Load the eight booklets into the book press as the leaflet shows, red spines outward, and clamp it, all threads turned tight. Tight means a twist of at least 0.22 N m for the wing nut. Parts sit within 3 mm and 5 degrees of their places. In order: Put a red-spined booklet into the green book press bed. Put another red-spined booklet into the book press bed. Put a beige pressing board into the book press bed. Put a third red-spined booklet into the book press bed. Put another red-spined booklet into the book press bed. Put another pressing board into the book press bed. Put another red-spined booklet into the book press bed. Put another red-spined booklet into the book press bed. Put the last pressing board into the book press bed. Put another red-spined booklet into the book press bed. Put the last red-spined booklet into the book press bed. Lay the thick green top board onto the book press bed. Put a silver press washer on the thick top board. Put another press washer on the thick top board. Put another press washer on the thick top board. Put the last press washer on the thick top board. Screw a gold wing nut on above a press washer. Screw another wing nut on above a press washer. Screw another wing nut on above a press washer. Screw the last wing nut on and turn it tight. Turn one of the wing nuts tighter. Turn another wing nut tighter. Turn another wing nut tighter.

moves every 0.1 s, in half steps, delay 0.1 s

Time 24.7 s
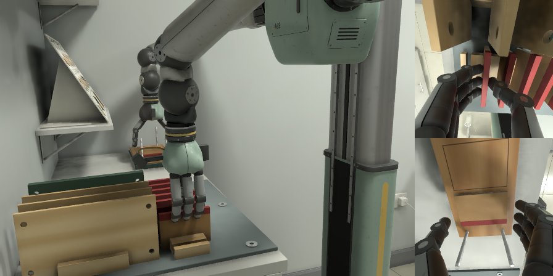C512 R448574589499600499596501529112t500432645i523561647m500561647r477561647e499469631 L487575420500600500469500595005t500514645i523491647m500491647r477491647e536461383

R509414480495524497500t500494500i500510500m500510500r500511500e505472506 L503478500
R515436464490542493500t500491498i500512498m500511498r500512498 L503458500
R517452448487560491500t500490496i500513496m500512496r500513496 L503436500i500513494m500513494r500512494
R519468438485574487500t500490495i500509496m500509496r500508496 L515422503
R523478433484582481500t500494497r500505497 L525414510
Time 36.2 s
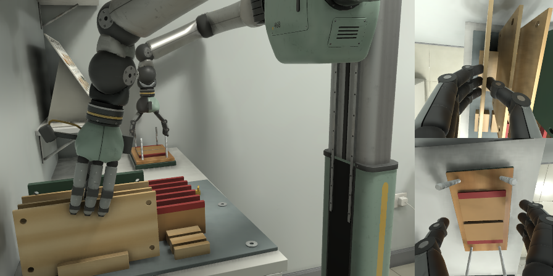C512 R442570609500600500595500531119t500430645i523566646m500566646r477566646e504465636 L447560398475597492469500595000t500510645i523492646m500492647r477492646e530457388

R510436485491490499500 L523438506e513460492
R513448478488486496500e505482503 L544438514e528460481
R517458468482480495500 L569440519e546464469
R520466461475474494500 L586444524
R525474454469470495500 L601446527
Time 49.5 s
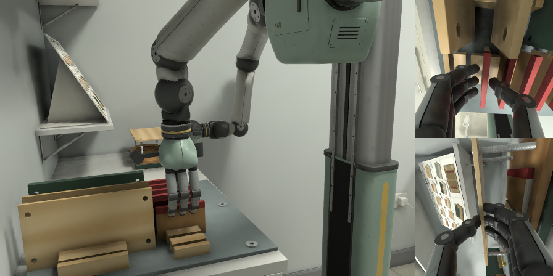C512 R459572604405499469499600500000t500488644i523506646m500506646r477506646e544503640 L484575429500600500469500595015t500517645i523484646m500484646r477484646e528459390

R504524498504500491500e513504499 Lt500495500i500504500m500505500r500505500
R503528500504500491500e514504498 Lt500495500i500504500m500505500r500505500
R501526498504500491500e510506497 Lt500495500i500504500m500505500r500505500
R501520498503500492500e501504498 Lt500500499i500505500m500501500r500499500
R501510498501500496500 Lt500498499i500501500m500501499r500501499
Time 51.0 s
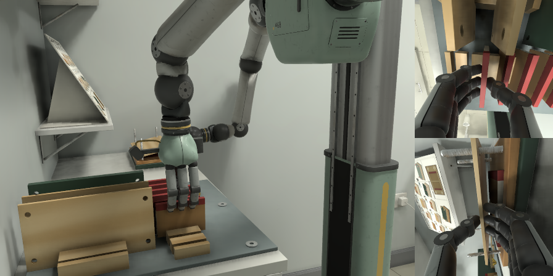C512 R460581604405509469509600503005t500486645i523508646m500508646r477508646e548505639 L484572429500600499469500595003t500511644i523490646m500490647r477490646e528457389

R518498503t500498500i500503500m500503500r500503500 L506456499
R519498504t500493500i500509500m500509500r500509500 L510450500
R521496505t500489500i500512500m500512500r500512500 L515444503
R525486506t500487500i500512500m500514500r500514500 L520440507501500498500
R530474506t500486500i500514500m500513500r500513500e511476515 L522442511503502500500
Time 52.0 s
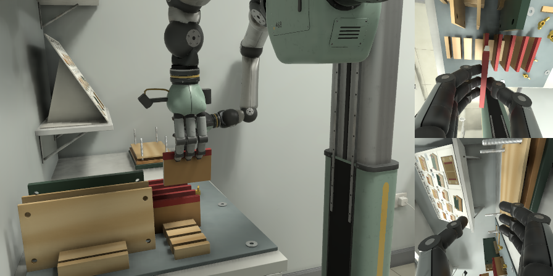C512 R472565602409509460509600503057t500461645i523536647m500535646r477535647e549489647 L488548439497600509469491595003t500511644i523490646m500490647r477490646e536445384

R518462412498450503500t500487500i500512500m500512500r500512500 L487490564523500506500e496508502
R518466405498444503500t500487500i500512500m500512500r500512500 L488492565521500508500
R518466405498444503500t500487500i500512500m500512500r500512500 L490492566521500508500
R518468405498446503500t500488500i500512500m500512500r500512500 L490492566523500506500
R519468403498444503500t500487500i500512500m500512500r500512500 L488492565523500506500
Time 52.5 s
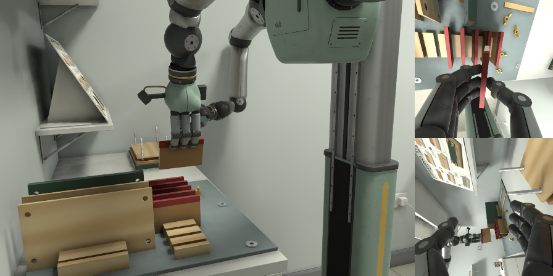C512 R476555577436506423505600504092t500444645i523553647m500553647r477553647e538479648 L484546457491596528471471591003t500511644i523490646m500490647r477490646e535448385

R517466402498444503500t500487500i500512500m500512500r500512500 L488492565523500509500
R515466405496446502500t500487500i500511500m500510500r500511500 L488492565523498509500
R513468409498448496500t500488499i500511500m500512500 L490492564523498506500
R508470415502454490500t500488497i500511498m500512498r500511498 L490492564523500506500
R501474422509462477500t500489496i500511496m500512496r500512496 L490492566521500508500e487524508
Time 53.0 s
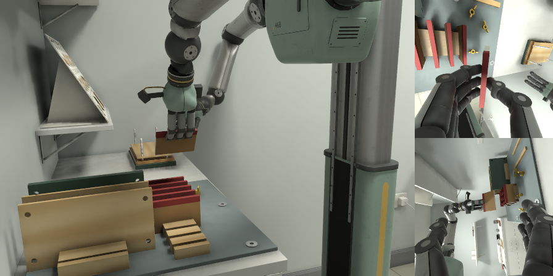C512 R481547551480503402504600502126t500426645i523572647m500572647r477570647e531475647 L479544476485587547473451583003t500511644i523490646m500490647r477490646e533455386

R497478432517470465500t500489494i500509495m500508495r500511495 L488492565521500508500e485526511
R492482445526482452500t500493496 L488492562523500506500e486528512
R486484451533492443500t500498498i500503498m500503498 L489492561523500506500
R483486454538500439500 L492494550517500507500
R485486455541506438500 L497496539514500505500t500477488m500515494r500515494
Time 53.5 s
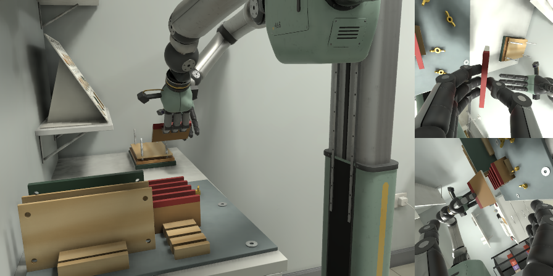C512 R479543535504525403543587524126t500416640i523582642m500582642r477582642e525474646 L475543494480575563476434572003t500511644i523490646m500490647r477490646e529462389

R484486457544510441500 L499496526509500504500
R482488456546514442500 L500496514508500503500
R485490455545518443500 L501498506
R486490454545522446500
R487490456546524452500
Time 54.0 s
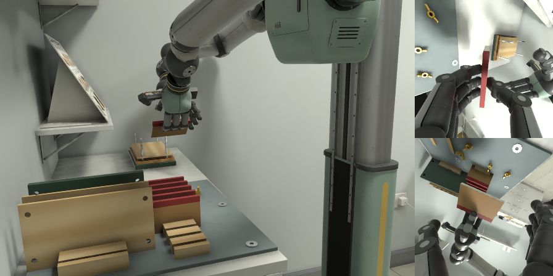C512 R474541523515557419583537541126t500416640i523582642m500582642r477582642e516486639 L474542500479571568478429567003t500511645i523490646m500490647r477490646e528467390

R487490459545524456500e409528421 L502498497
R492492470535520468500e424502437
R495494482523514482500e452490461
R500496493e475492480
R504498498504502498500e489496492
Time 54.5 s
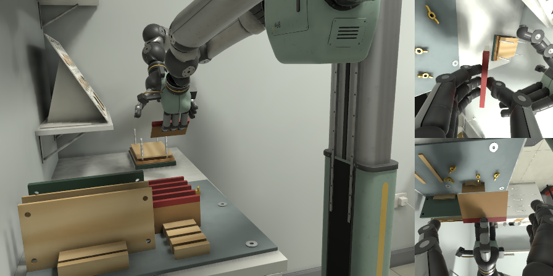C512 R471539516521574436595499531126t500416640i523582642m500582642r477582642e498492623 L474542499479570568478429567003t500511645i523490646m500490647r477490646e528467390

hold
R503498500
hold
hold
L503498500
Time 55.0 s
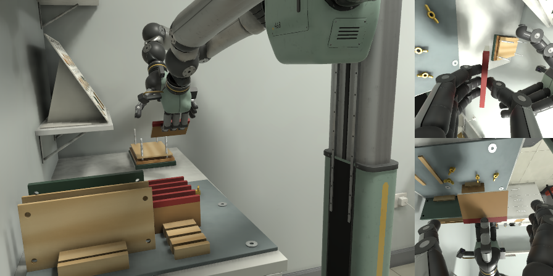C512 R471539516521575437595499530126t500416640i523582642m500582642r477582642e497491622 L474542499479571568478429567003t500511645i523490646m500490647r477490646e528467390

R504500498
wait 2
R503498500
hold
R504502498t500501501i500496502m500496502r500498501
R506508492t500505503i500493504m500493504r500494503
R508520481500498500500t500508505i500490505m500490505r500491505
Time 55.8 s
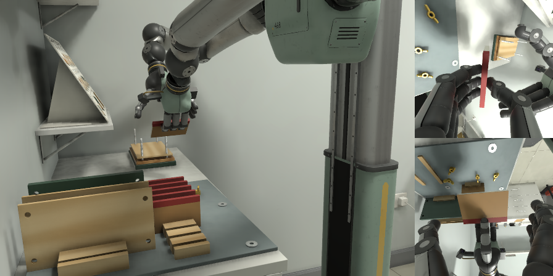C512 R471540516521575437595499530126t500416640i523582642m500582642r477582642e497491622 L474542499479571568478429567003t500511645i523490646m500490647r477490646e528467390

R512530472502498501500t500511504i500489503m500489503r500490504
R511532471t500510503i500489502m500489502r500491503
R511524478t500508501i500490500m500490500r500491501
R509512487t500503501i500490500m500491500r500490500
Rt500503500i500490500m500490500r500489500
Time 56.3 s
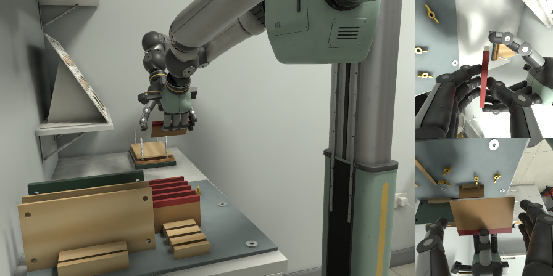C512 R473547510522575438595499531120t500429645i523566647m500566647r477569647e495496617 L474542499479571568478429567003t500511645i523490646m500490647r477490646e528467390

R503500500t500505500i500496500m500495500r500489500
Rt500509500i500496500m500495500r500496500
Rt500510500i500496500m500496500r500496500
Rt500508500i500501500m500499500r500499500
Rt500505502i500497501m500496501r500495501
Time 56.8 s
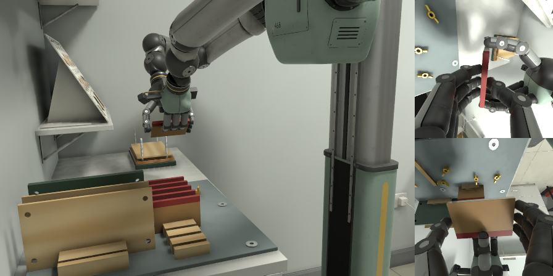C512 R474548509522575437595499531103t500436645i523557647m500557646r477558647e495497617 L474542499478571568478429567003t500511645i523490646m500490647r477490647e528467390

Rt500515503i500491501m500490501r500489501
Rt500526502i500483501m500483501r500483501
Rt500527502i500485501
Rt500530500i500482500m500481500r500481500
Rt500528500i500483500m500482500r500482500 Lt500488495i500507497m500508497r500508497
Rt500527500i500484500m500483500r500483500 Lt500499500i500501500m500501500r500501500
Rt500525500i500486500m500485500r500484500 L504496498t500501500i500499500m500499500r500499500
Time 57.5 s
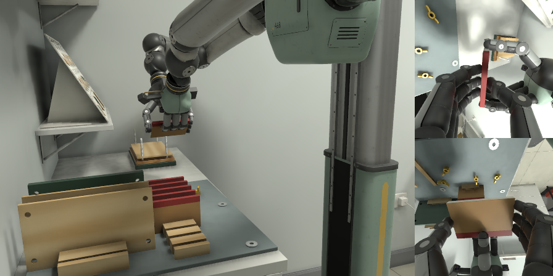C512 R474548509522575437595499531099t500438646i523555647m500555647r477555647e495497617 L474542499478571568478429567004t500511645i523490646m500490647r477490647e528467390

Rt500523501i500488500m500487500r500486500
Rt500520501i500489500m500488500r500488500 L506492495t500500499i500499499m500499499r500499499
Rt500518502i500491501m500490501r500490501 L508486486t500500499
R503498500t500516502i500492501m500492501r500491501 L511476471497500500500t500504499i500495500m500495500r500495500
Rt500514502i500494501m500493501r500493501 L515468454494500498500t500505499m500495500r500495500
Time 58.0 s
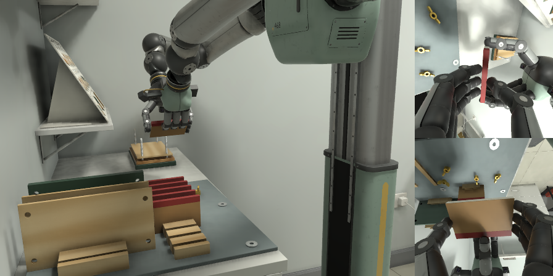C512 R473548509522575437595499531100t500437645i523554647m500554646r477555646e495497617 L474540497479571567478429567008t500514645i523488646m500488647r477488646e529466389

R496500527508498503500t500512502 L513476433486500495500t500504500m500496500
R480504574520500507500i500494500m500493500e496450527 L512496413474500492500i500499500r500498500
R467508606526500508500e498424540 L510514402464500489500
R464510617528500510500t500514501e501424537 L509524396458500487500
R467510616530502509500t500513502e504434529 L508530395456500486500
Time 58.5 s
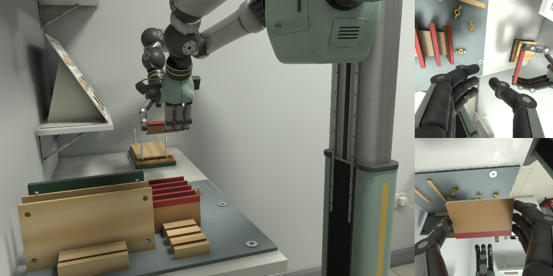C512 R468550526518584449595499532101t500436645i523554647m500554646r477555647e495487623 L478539475484585550474447581016t500518645i523484646m500484647r477484647e535455384

R466510615530502509500e507446525 L509530394454500485500
R465510612529500511500e506452519 L509532394453502487500
R467510613529500511500e507454517 L509534394455502488500
R467508613529502511500t500511502i500495501m500494501r500494501e507458515 L508542408462500488500
R468510612530502509500e506472509 L507552431470500491500
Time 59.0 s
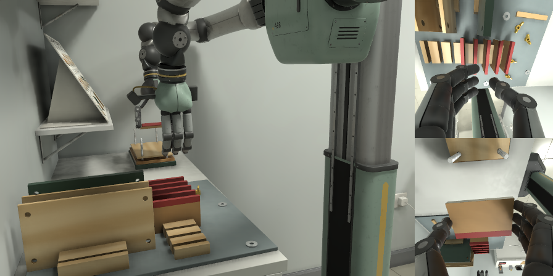C512 R457553558509596473595500531101t500436645i523554647m500555646r477555647e498471631 L480548446496599513469486594016t500518645i523484646m500484647r477484647e531446388

R467512606529500511500e505480506 L505562455479500495500
R469518600528500510500t500513502r500493500e500484503 L503570475490500498500
R476528583521502508500t500515502i500493500m500493500r500492500 L504564491496500499500
R483540559515502506500t500516502m500492500 L505544496
R493554534512500504500 L503524500
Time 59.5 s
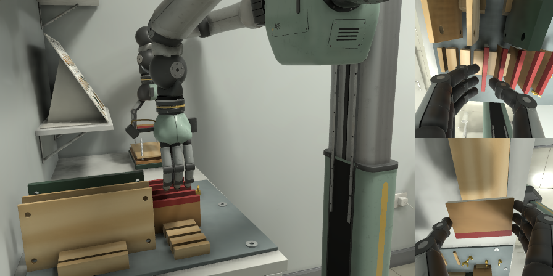C512 R448559585501600496595500530101t500437645i523554647m500555646r477555647e501466634 L481565437500600500469500595016t500518645i523484646m500484647r477484647e525453393

R498562513t500514502m500493501
R500556503i500494501r500493501
R503540500t500513502i500495501m500494501r500494501
R502520497t500512502
R504506498t500513501r500493500
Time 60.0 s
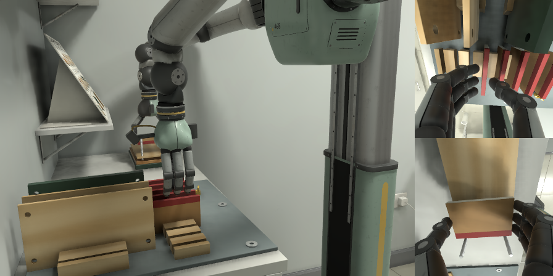C512 R447573589500600500595500530101t500437645i523555647m500555647r477555647e499471632 L481567437500600500469500595016t500518645i523484646m500484647r477484647e525455393

Rt500515502i500493500m500493500
Rm500492500r500492500
hold
Rt500514502
Rt500513502i500494501m500493501r500493501
R501496498t500512502i500495501m500494501
Rt500511502r500494501
hold
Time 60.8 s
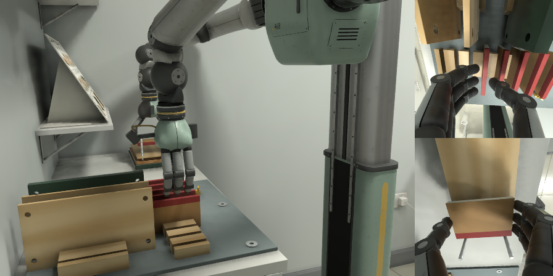C512 R447574589500600500595500530101t500437645i523555647m500555646r477555647e499471631 L481567437500600500469500595016t500518645i523484646m500484647r477484647e525455393

Rt500513502i500494500r500493500
Rt500514502m500493500
R503498500t500515502i500493500r500492500 L503500500
R503506500t500514502 L503510500e494500505
R504516501t500513502i500494501r500493501 L504520498
R507526500499502502500 L503526500
R507530500t500512502i500495501m500494501r500494501 L503528500
R506520499t500511502 L503522500
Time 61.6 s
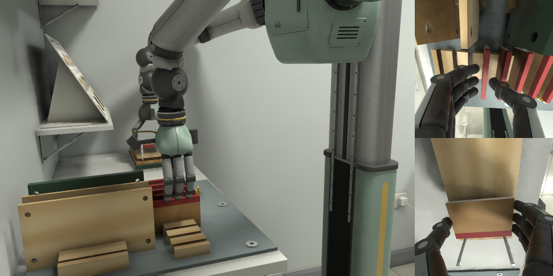C512 R448577589500600499595501530101t500437645i523555647m500555646r477555646e499472631 L481571437500600500469500595016t500518645i523484646m500484647r477484647e524456394

R504510498i500495500 L503514500
Rt500513502 L504506498
R503500500t500514502i500494500r500493500
hold
hold
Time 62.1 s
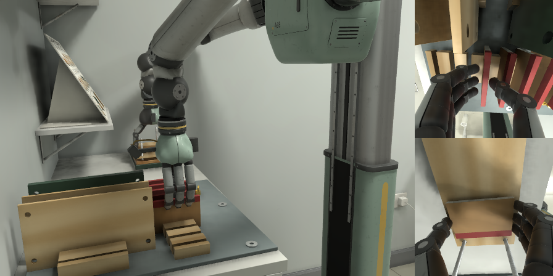C512 R448581589499600499596501529101t500437645i523555646m500555646r477555647e499473631 L481574437500600500469500595016t500518645i523484646m500484647r477484647e523458395

R503498500t500510502i500496501m500495501r500495501 Lt500499500i500501500m500502500r500502500
R503496500t500503500i500499500m500498500r500498500 L503500500t500496500i500504500m500505500r500505500
Rt500499500i500501500m500501500r500501500 L503502500
R502492497 L503502500t500496500i500504500m500505500r500505500
R502480497t500499500i500501500m500501500r500501500 Lt500496500i500504500m500505500r500505500
R503464500i500501500m500501500r500501500 Lt500496500i500504500m500505500r500505500
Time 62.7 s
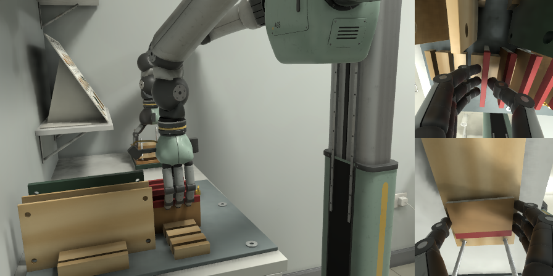C512 R448580589499600499596501529104t500435645i523556646m500556646r477556646e499473631 L481575437500600500469500595009t500514645i523487646m500488647r477488647e523459395

R504438498t500497500i500503500m500503500r500503500 L504496498t500501500i500504500m500501500r500501500
R503418495500504500500t500495500i500508500m500508500r500508500 L503494500i500505500
R508414486497516498500t500494500i500511500m500511500r500511500 L501488498t500494498i500502499m500504498r500504498
R511426474493530495500t500493500m500509500r500512500 L501482498t500483493i500505497m500509496r500509496
R515446457489550492500t500493500i500508501m500511500r500507501 L503466500t500475487i500509495m500513494r500513494
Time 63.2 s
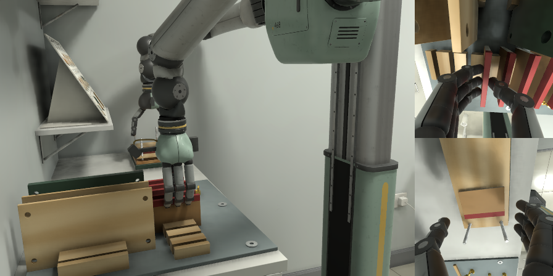C512 R448564588499600498597501524115t500430645i523563647m500563647r477563647e502468634 L481574437500600500469500595007t500515645i523491647m500490647r477490647e523458395

R519464445486568488500t500490497i500511498m500511498r500511498 L504452498t500474486i500512494m500515494r500514494
R520474436484578484500t500490496i500513496m500512496r500511496 L508438499i500513494
R522478430484582481500t500491495i500510495r500510495 L517430504t500476487
R523480428485584480500t500495497m500506497r500506497 L524424512503500500500m500515493r500514494
R525482430487584476500m500503498 L525426520504500501500
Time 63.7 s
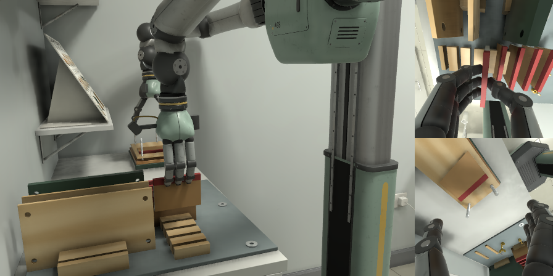C512 R453554573505599484592489463126t500418642i523579644m500579644r477579644e501467633 L483560438500600500469500595003t500512644i523491646m500491647r477491646e526450392

R524480431488584472500e490504490 L516442540512500504500
R522480430487582469500i500501500e490504490 L502462560523500506500
R521482429489582468500e488506489 L492478577529500508500
R522482427489582463500 L486486586533500509500
R522482430490578461500 L484490589535500510500e500524497
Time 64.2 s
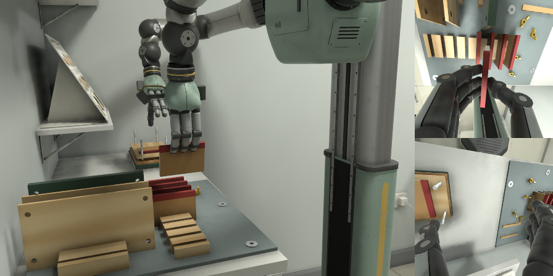C512 R459549553511594468533466412126t500416640i523582642m500582642r477582642e498468631 L484547452495599515469484594003t500512644i523491646m500491647r477492646e531446388

R524482431492578460500 L484490589534500511500
R524480431492576455500 L486490590534500511500
R524482431493574454500 L486488590535500510500
R525482430495572452500 L485490587535500510500
R523482428495572448500e485516482 L482492588535500513500
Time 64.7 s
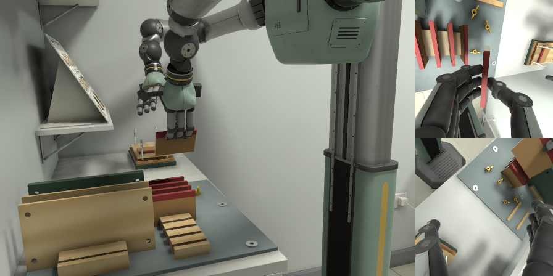C512 R465545534517586452453464419126t500416640i523582642m500582642r477582642e496472628 L479544477486589544473454584003t500512644i523491646m500491647r477492646e530454388

R521482432496568446500e487514484 L485492580534498511500
R521484439498560450500 L488492570528498510500
R518488454498546462500 L493494551520500507500
R512492472497528476500 L498496530512500504500
R506494487498514489500 L501498513508500503500
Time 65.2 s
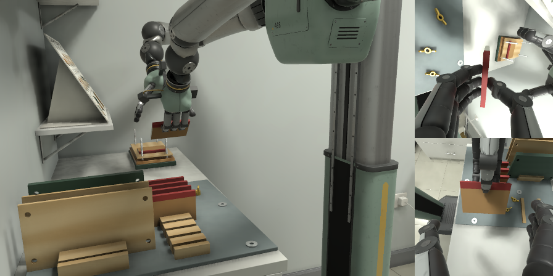C512 R470541517522576439408497462126t500416640i523582642m500582642r477582642e493477624 L474542498479573565477432569003t500512644i523491646m500491647r477492646e528466390

hold
hold
hold
L503498500
hold
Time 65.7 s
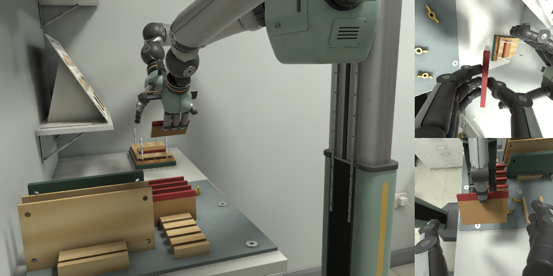C512 R471540515522575437405501468126t500416640i523582642m500582642r477582642e493477624 L474542499478571567478429567003t500512644i523491646m500491647r477492646e528467390

hold
R503500500
hold
L503498500
hold
L503498500
R505502496t500504502i500496502m500497502r500495503
R507508490t500507504i500492504m500493504r500491504
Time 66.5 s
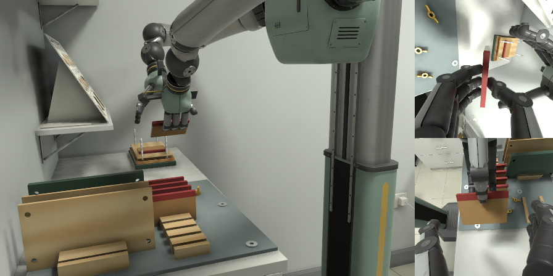C512 R471540515522575437405501468126t500416640i523582642m500582642r477582642e493478624 L474542500478571567478429567003t500512644i523491646m500491647r477492646e528467390

R510516482501500498500t500510505i500489505m500490505r500488504
R511526474t500510503i500489503m500489503r500488502
R511528471501500498500t500509502i500490501m500489501r500490501
R508522479i500490500m500490500r500491500
R506512487i500491500m500490500r500491500
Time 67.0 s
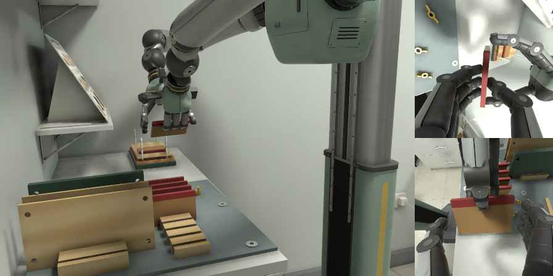C512 R473546510523575438405503468122t500428645i523567647m500567646r477566647e491481621 L474542500478571567478429567003t500512644i523491646m500491647r477492646e528467390

Rt500503500i500490500m500490500r500490500
Rt500506500i500495500m500494500r500495500
Rt500509500i500495500m500495500r500495500
Rt500511500i500499500m500499500r500501500
Rt500506501i500498501m500498501r500498501
